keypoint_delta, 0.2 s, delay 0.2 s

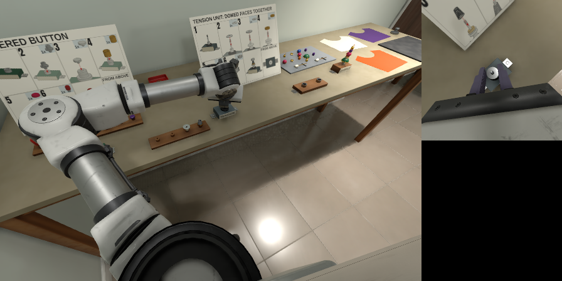R 54 427 556, 8 77 63, 99 0 -13, 26. Base. Camera 1351, 0 77 64, 100 0 0

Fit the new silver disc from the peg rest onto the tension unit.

R500506500526500497475500503 B500500500
